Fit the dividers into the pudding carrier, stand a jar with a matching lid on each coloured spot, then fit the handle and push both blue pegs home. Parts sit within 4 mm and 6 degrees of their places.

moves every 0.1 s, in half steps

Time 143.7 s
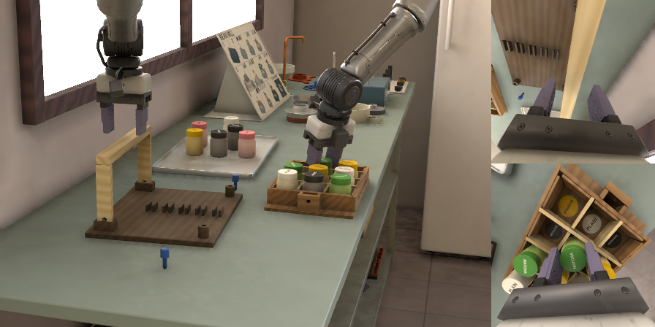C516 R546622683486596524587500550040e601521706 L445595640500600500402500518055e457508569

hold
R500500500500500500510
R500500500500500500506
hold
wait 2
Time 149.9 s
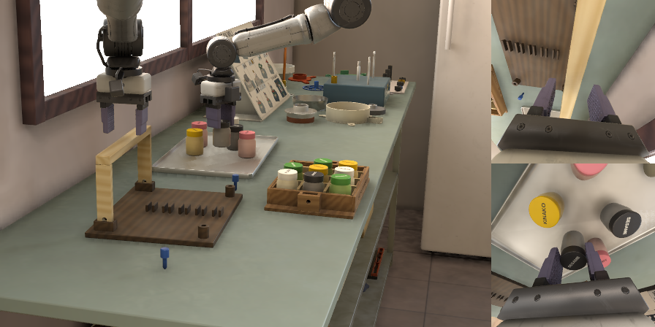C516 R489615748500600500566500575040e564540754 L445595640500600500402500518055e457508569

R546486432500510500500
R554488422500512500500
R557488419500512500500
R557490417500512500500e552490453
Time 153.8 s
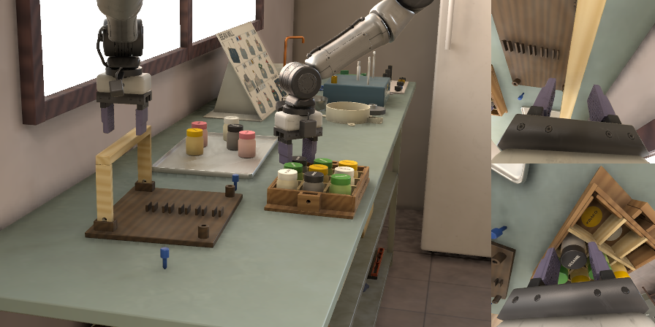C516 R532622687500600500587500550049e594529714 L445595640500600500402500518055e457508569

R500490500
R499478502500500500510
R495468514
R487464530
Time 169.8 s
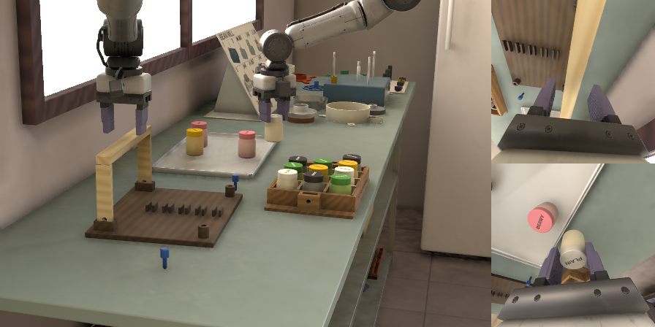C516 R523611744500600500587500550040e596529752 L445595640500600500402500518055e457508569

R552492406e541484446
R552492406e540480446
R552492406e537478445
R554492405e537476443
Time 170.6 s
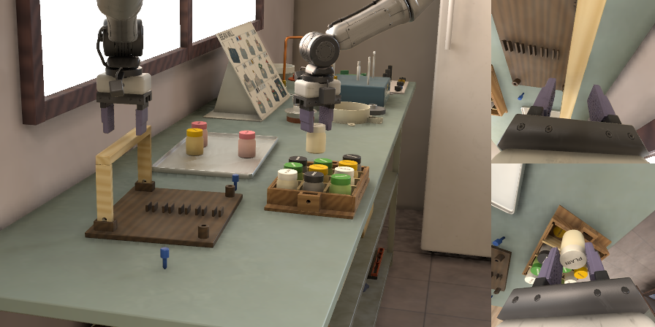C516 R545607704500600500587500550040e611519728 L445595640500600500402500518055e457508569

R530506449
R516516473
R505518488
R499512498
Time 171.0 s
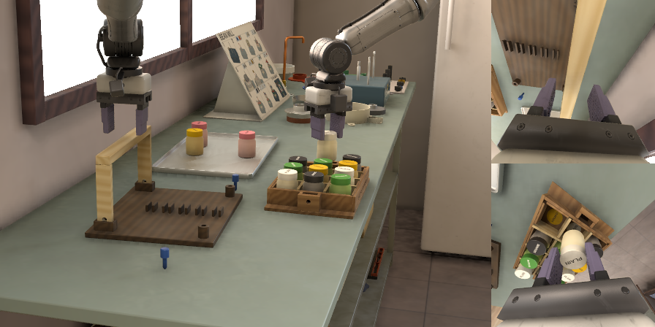C516 R549609697500600500587500550040e612518723 L445595640500600500402500518055e457508569

hold
R501500502
hold
R500502500
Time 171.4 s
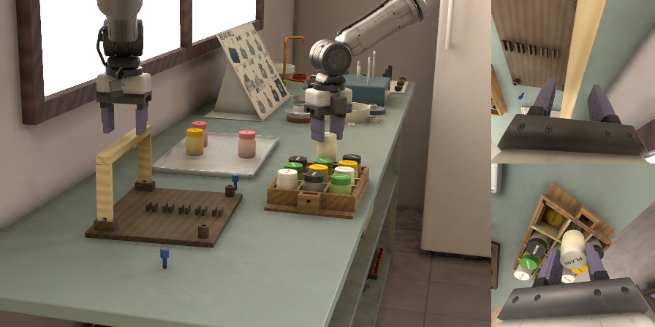C516 R549610697500600500587500550040e611518723 L445595640500600500402500518055e457508569

R502508499
R501516498
R502528499
R500538500
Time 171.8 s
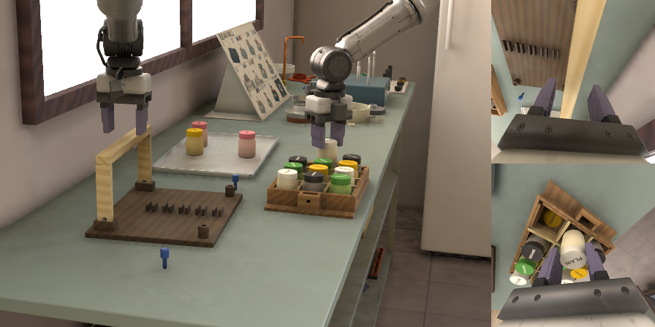C516 R550614697500600500587500550040e610519723 L445595640500600500402500518055e457508569

R500536500
R499528498
R500520500
R500514500
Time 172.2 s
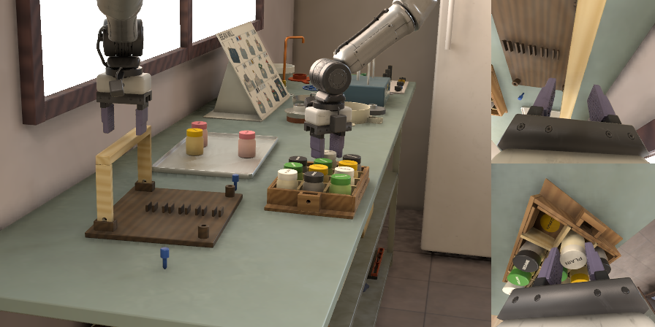C516 R550621697500600500587500550040e607522722 L445595640500600500402500518055e457508569

R500506500
hold
R500500500
hold
R500500500500500500510
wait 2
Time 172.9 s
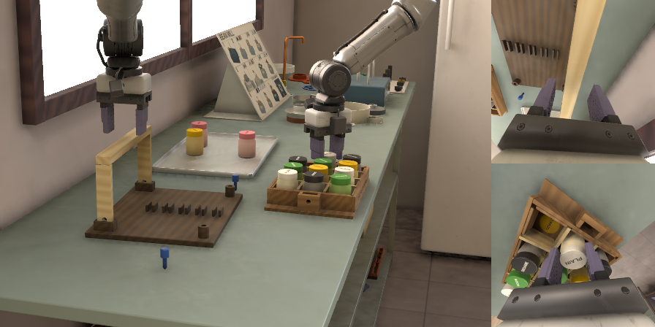C516 R550622697500600500587500550040e606522722 L445595640500600500402500518055e457508569

hold
hold
hold
R500498500
R500490500
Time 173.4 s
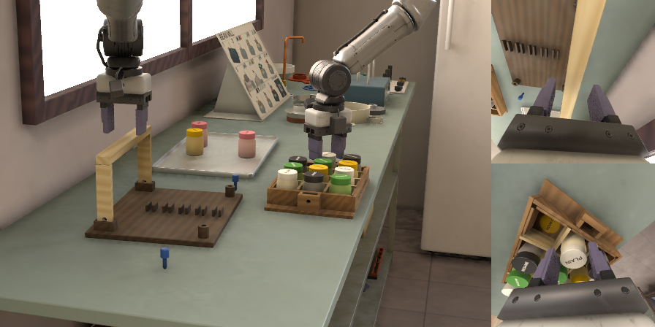C516 R550621697500600500587500550050e606522722 L445595640500600500402500518055e457508569

R501480502500500500509
R492468508e511492511
R478462518e507496517
R455472535e491510521
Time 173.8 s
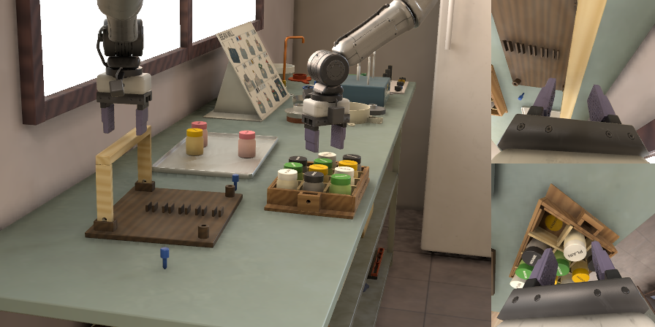C516 R548616698500600500587500550059e608521724 L445595640500600500402500518055e457508569

R436488548e473526524
R421496560e458534530
R416496566e450536532
R416498566e449536532
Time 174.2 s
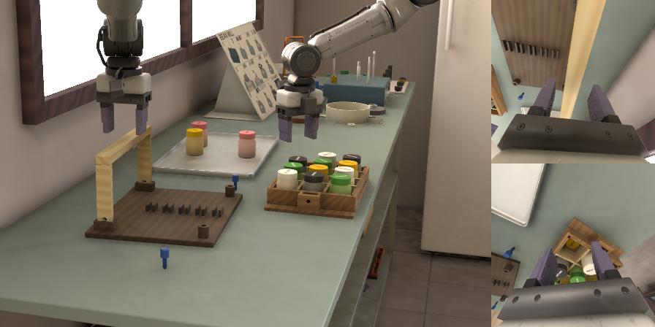C516 R532613710500600500587500550059e600527730 L445595640500600500402500518055e457508569

R415498564e444536531
R414496566e440534532
R414496566e438530531
R416498566e434528532
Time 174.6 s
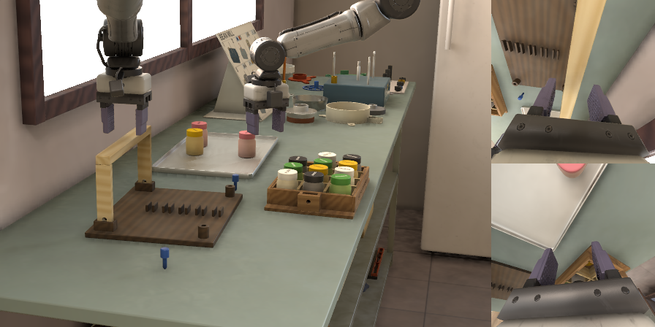C516 R516613722500600500587500550059e587534736 L445595640500600500402500518055e457508569

R415498564e432526532
R416496566e430524533
R414496566e426520534
R414496566
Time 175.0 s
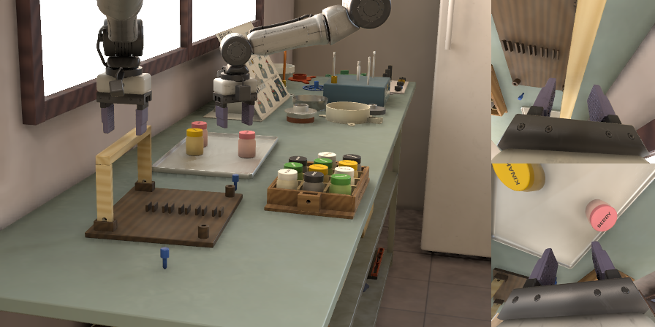C516 R497612736500600500587500550059e572540743 L445595640500600500402500518055e457508569

R415496564
R419496563
R427498559
R442506546
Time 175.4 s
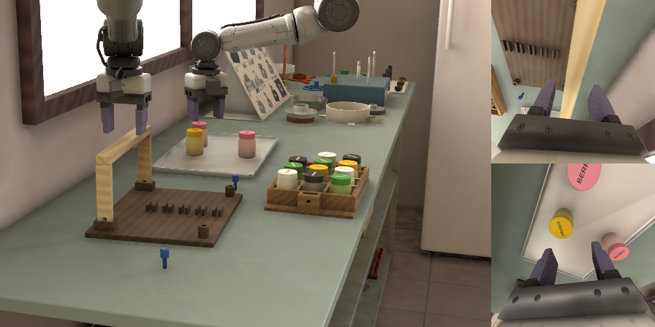C516 R479611750500600500587500550059e555541749 L445595640500600500402500518055e457508569

R459514532
R479520516
R493520506
R500514500
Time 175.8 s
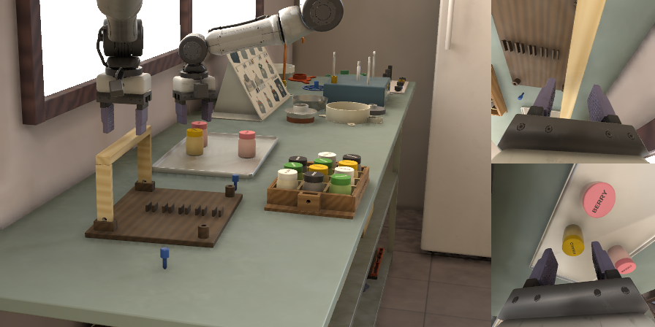C516 R472615756500600500587500550059e548541751 L445595640500600500402500518055e457508569

hold
hold
hold
hold
R500506500
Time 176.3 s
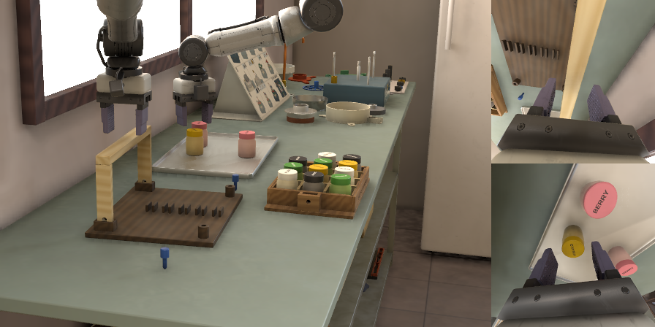C516 R472616756500600500587500550059e548541751 L445595640500600500402500518055e457508569

R500514500
R498524499
R499530498
R499526498
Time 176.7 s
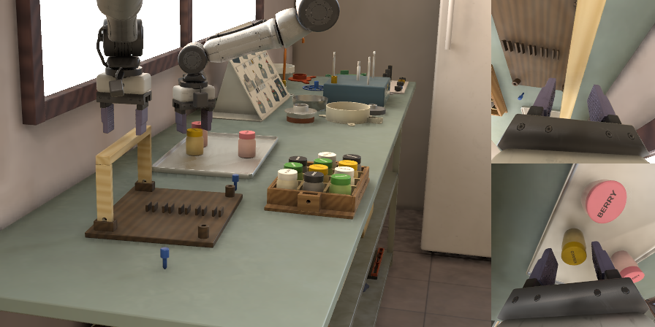C516 R471621755500600500587500550059e546542750 L445595640500600500402500518055e457508569

R499518498
hold
R500502500
hold
R500500500500500500475
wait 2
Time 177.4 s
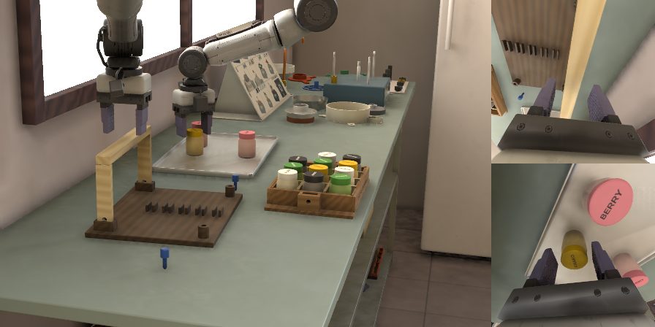C516 R471623755500600500587500550059e545542750 L445595640500600500402500518055e457508569

hold
hold
hold
hold
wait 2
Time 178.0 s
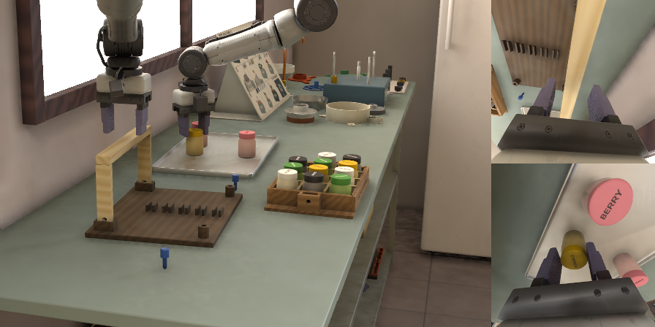C516 R471623755500600500587500550041e545542750 L445595640500600500402500518055e457508569

hold
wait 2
R500496500500500500490
R500486500
R505474497
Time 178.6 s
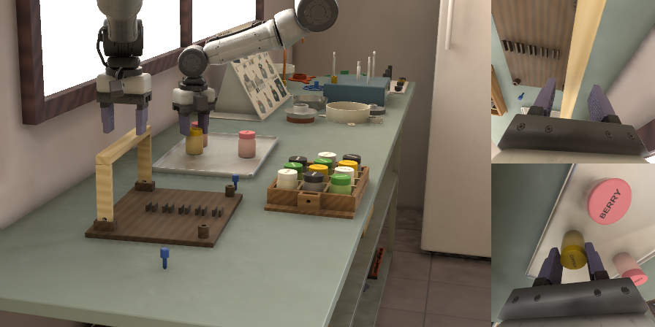C516 R471622755500600500587500550040e545542750 L445595640500600500402500518055e457508569

R514462490
R533462475e547500498
R551474458e561498488
R567486441e572498475
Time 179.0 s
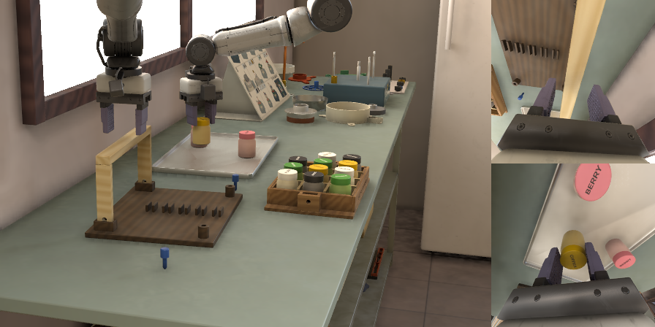C516 R478614750500600500587500550040e555542749 L445595640500600500402500518055e457508569

R575490433e577494469
R579490432
R579490432
R579490432
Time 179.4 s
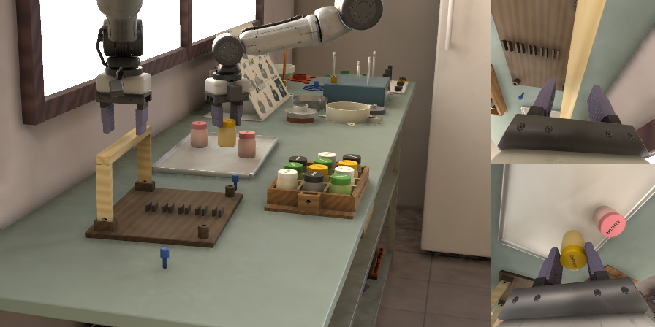C516 R494612736500600500587500550040e572540742 L445595640500600500402500518055e457508569

R579490432
R579490432
R577488432e567474472
R577488432e565472472
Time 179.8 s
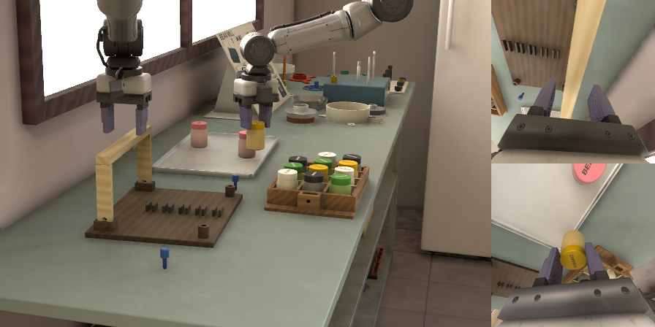C516 R512610721500600500587500550040e587535734 L445595640500600500402500518055e457508569

R578490434e562468469
R577490432e560466468
R574490435e554464471
R564494446e543470474
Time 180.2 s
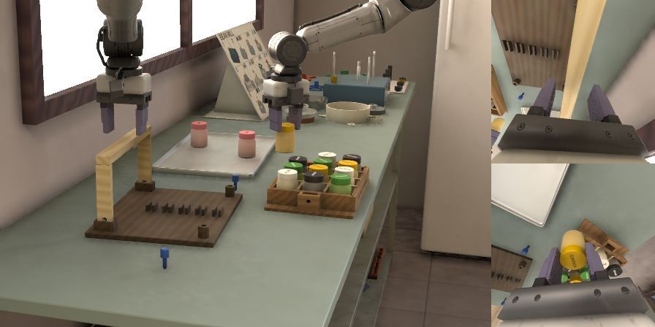C516 R526608708500600500587500550040e600528728 L445595640500600500402500518055e457508569

R551502458e530476480
R532510471e515488488
R513518488
R503516497
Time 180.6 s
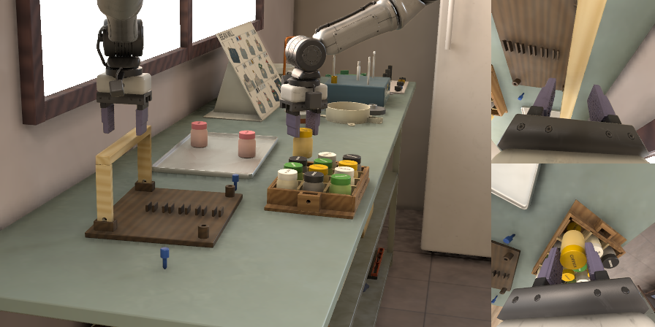C516 R536609700500600500587500550040e604525725 L445595640500600500402500518055e457508569

hold
R500502500
hold
hold
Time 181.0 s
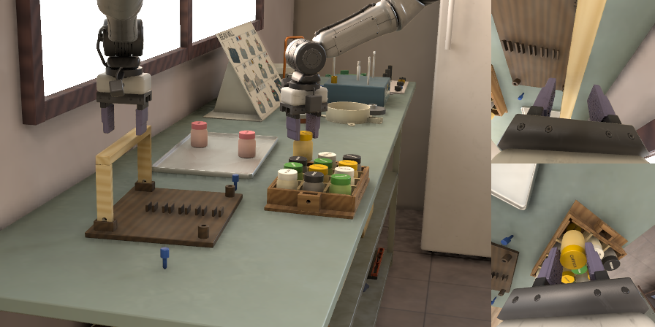C516 R536611700500600500587500550040e603525725 L445595640500600500402500518055e457508569

R500506500
R502516499
R502530499
R500538500
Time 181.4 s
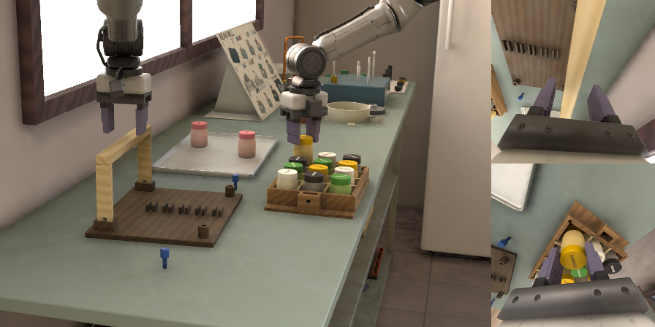C516 R536614700500600500587500550040e602526725 L445595640500600500402500518055e457508569

R498536499
R498528499
R502520499
R501514502
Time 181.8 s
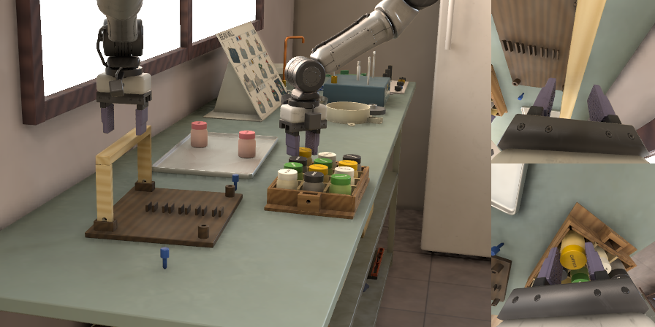C516 R536621700500600500587500550040e599528724 L445595640500600500402500518055e457508569

hold
R500502500
hold
hold
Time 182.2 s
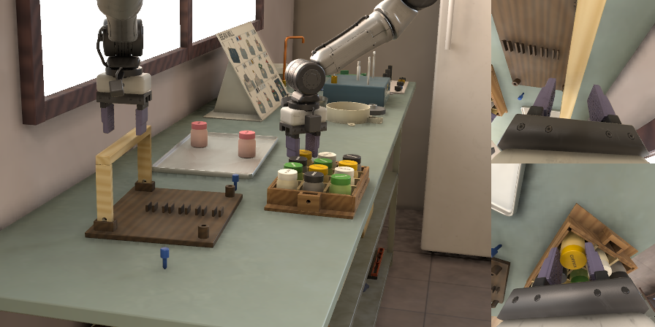C516 R536622700500600500587500550040e598528724 L445595640500600500402500518055e457508569

R500500500500500500510
hold
hold
hold
hold
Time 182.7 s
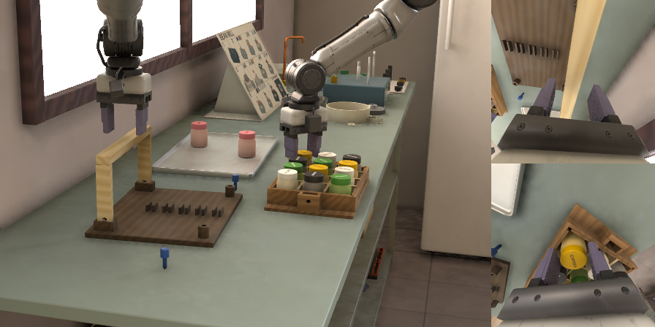C516 R536622700500600500587500550050e598528724 L445595640500600500402500518055e457508569

hold
R500498500
R500490500
R501482502
R500468508
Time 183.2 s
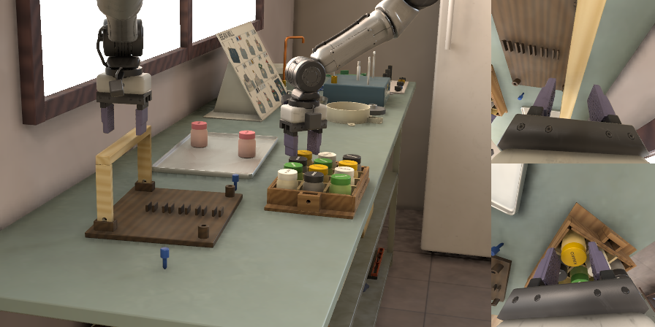C516 R536620700500600500587500550050e599527724 L445595640500600500402500518055e457508569

R499460521
R497464544e518492537
R493474568e512496555
R492480589
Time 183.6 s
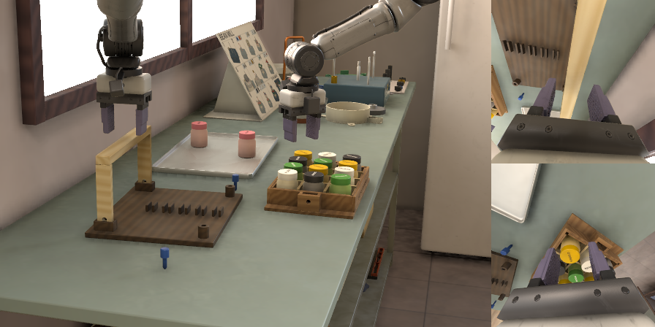C516 R535612709500600500587500550050e603526731 L445595640500600500402500518055e457508569

R494482595
R493482597
R490482596
R492482595
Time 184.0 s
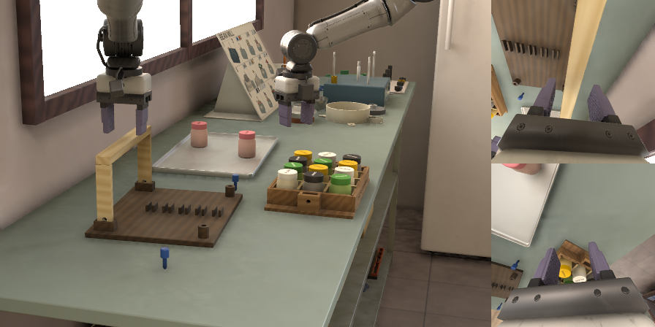C516 R534608730500600500587500550050e604524745 L445595640500600500402500518055e457508569

R495482590e501488568
R494484578e499488560
R496488563e500488546
R497492542
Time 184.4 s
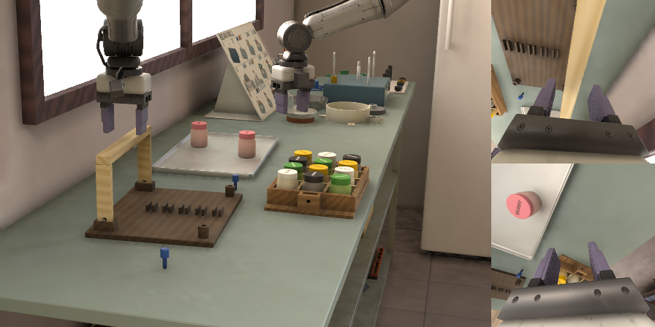C516 R532605747500600500587500550050e604521757 L445595640500600500402500518055e457508569

R498496525
R499498511
hold
hold
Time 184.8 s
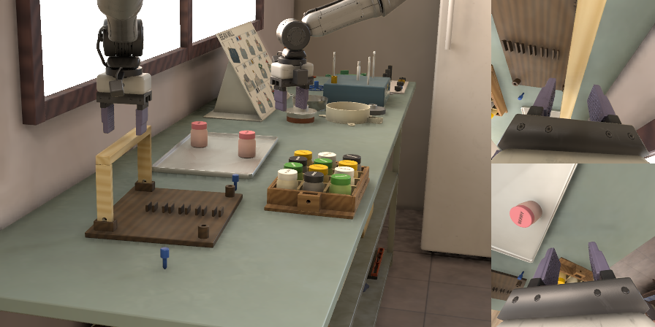C516 R532604750500600500587500550050e604521760 L445595640500600500402500518055e457508569

L500510500
L500522500
L502532499
L501538498
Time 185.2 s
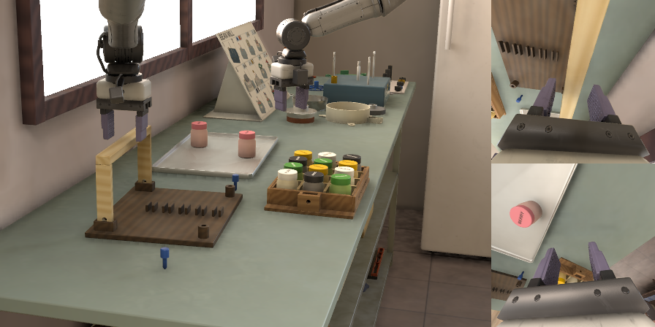C516 R532604750500600500587500550050e604521760 L445598640500600500402500518055e458510571

L501530498
L499516498
L500506500
hold
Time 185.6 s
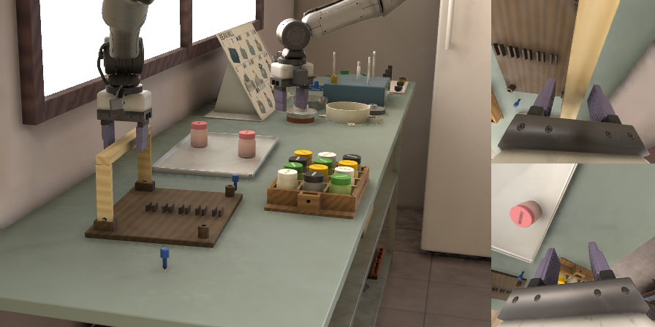C516 R532604750500600500587500550050e604521760 L445603639500600500402500518055e459512572

hold
L500500500498500501460
L500500500498500499460
L500500500499500498460
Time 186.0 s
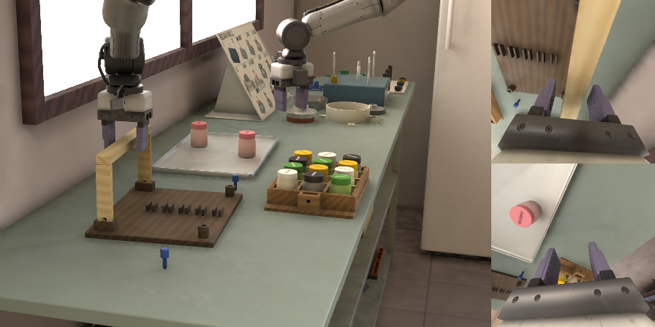C516 R532604750500600500587500550050e604521760 L445603640500600499402500518049e459513573

L499500498500500500460
L499500498500500500460
hold
hold
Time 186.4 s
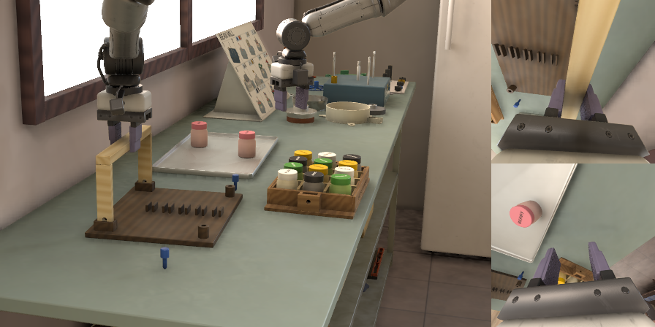C516 R532604750500600500587500550050e604521760 L445603639500600499402500518027e459512573

hold
L500498500
L501490502
L501478502
L505460503
